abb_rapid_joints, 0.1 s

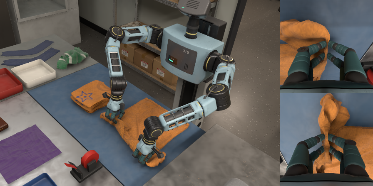R joints 102 17 -118 80 -78 64 54, 538 -59 38, 10 2 -100, -99 -10 -10, 0, tips 18 -9 129, 19 7 128, -19 9 129, -19 -8 129. L joints 94 31 -114 62 -70 66 25, 603 210 24, 5 -15 -99, 100 -1 5, 0, tips 19 8 128, 19 -5 127, -19 -7 129, -19 7 128. Torso joints 634. Base. Camera 1217 715 994, -59 -53 -60, -70 71 7
T_ROB_R: MoveAbsJ [101.8,16.6,-118.0,80.1,-78.4,64.4,53.7], vmax, fine, tool0;
T_ROB_R: g_MoveTo 0.2;
T_ROB_R: Set_thumb [18.4,-9.3,128.6];
T_ROB_R: Set_index [18.6,7.2,127.9];
T_ROB_R: Set_middle [-18.6,8.6,128.8];
T_ROB_R: Set_ring [-18.6,-8.4,128.6];
T_ROB_L: MoveAbsJ [93.9,31.1,-113.5,62.0,-69.9,66.1,25.0], vmax, fine, tool0;
T_ROB_L: g_MoveTo 0.0;
T_ROB_L: Set_thumb [19.1,8.3,128.1];
T_ROB_L: Set_index [18.6,-5.2,127.4];
T_ROB_L: Set_middle [-18.6,-6.9,128.6];
T_ROB_L: Set_ring [-18.6,6.5,127.8];
Set_torso [633.8];
Set_base [0.0,0.0,0.0];

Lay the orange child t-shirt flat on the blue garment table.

T_ROB_R: MoveAbsJ [102.0,15.8,-117.0,76.3,-76.2,67.2,52.7], vmax, fine, tool0;
T_ROB_R: g_MoveTo 0.0;
T_ROB_R: Set_thumb [18.4,13.6,114.6];
T_ROB_R: Set_index [18.6,-24.8,103.9];
T_ROB_R: Set_middle [-18.6,-26.2,102.8];
T_ROB_R: Set_ring [-18.6,25.5,102.6];
T_ROB_L: MoveAbsJ [93.8,31.1,-113.5,62.0,-69.9,66.2,24.9], vmax, fine, tool0;
T_ROB_L: Set_thumb [18.9,-14.0,114.5];
T_ROB_L: Set_index [18.6,25.7,103.8];
T_ROB_L: Set_middle [-18.6,26.6,103.4];
T_ROB_L: Set_ring [-18.6,-25.6,103.0];
